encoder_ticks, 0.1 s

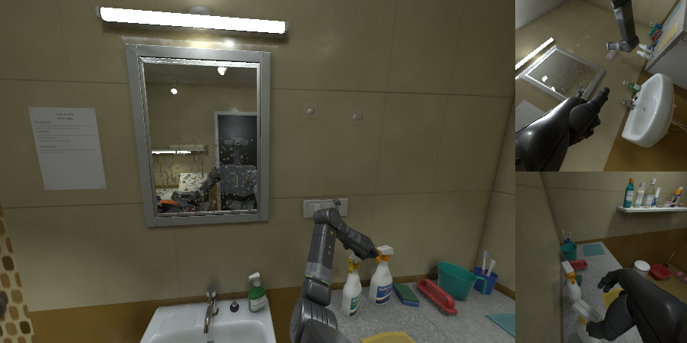R joints 42 36 55 83 -62 -98 86, 169 -796 1127, 10 -54 -84, -98 -18 0, 62, tips 15 9 124, 24 86 125, 7 86 125, -10 40 67, -22 39 60. L joints 10 40 -8 108 109 -58 -86, 428 158 1040, 49 -56 -67, 7 79 -61, 0, tips 69 -93 79, 22 -46 75, 5 -40 69, -11 -40 69, -29 -50 79. Torso joints 395. Base. Head -48 9. Camera 52 -70 1545, 66 -74 -16, -75 -67 0
2528,2460,2672,2993,1339,931,3032,62,15,9,124,24,86,125,7,86,125,-10,40,67,-22,39,60,2159,2507,1961,3279,3290,1394,1065,0,69,-93,79,22,-46,75,5,-40,69,-11,-40,69,-29,-50,79,395,0,0,2048,1499,2155

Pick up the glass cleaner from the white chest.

2528,2454,2673,2962,1337,946,3067,62,15,8,124,24,85,125,7,86,125,-10,40,67,-21,39,59,2159,2508,1962,3281,3288,1394,1065,0,65,-96,80,22,-46,71,5,-42,65,-12,-40,66,-29,-50,77,395,0,0,2048,1500,2155
